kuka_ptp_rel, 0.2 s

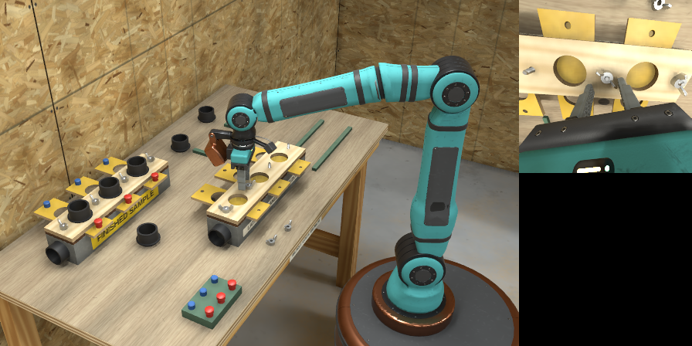R joints -21 -5 110 0 75 7, 564 191 112, 0 0 -100, -24 97 0, 44. Base. Camera -120 1549 1157, 35 -75 -56, -91 -42 -1

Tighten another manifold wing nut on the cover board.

PTP_REL {A1 1.11, A2 0.48, A3 -0.47, A4 0.01, A5 0.00, A6 -1.11}
